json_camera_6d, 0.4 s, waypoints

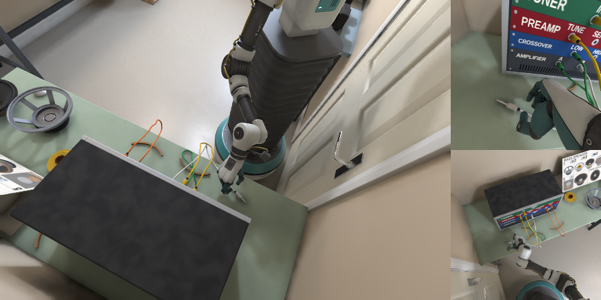R 34 145 838, 15 68 71, -72 57 -39, 13, tips 17 27 106, 17 67 108, 6 44 74, -10 40 66, -22 39 60. Base. Camera 1632, 12 -46 -88
{"arm": {"position": [0.034, 0.145, 0.838], "rotation": [0.673, 0.458, -0.581, -0.724, 0.567, -0.392], "gripper": 0.013, "thumb": [0.017, 0.027, 0.106], "index": [0.017, 0.067, 0.108], "middle": [0.006, 0.044, 0.074], "ring": [-0.010, 0.040, 0.066], "little": [-0.022, 0.039, 0.060]}, "base": [0.000, 0.000, 0.000]}

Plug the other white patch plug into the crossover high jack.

{"arm": {"position": [0.047, 0.171, 0.849], "rotation": [0.682, 0.494, -0.540, -0.723, 0.565, -0.397], "gripper": 0.013, "thumb": [0.017, 0.027, 0.107], "index": [0.017, 0.067, 0.108], "middle": [0.006, 0.044, 0.073], "ring": [-0.010, 0.040, 0.066], "little": [-0.021, 0.039, 0.060]}, "base": [0.000, 0.000, 0.000]}
